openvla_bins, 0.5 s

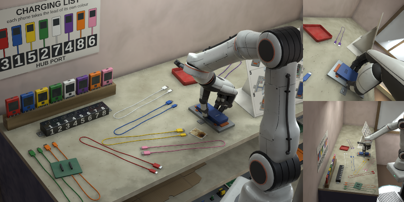R 231 36 1926, -6 81 58, 78 -33 53, 46, tips 23 35 177, 34 103 178, 9 102 177, -14 61 80, -32 59 72. Camera 1139, 8 -82 -57

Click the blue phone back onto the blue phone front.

128 128 128 128 128 128 58 128 118 133 128 132 129 128 131 129 128 128 128 128 128 128
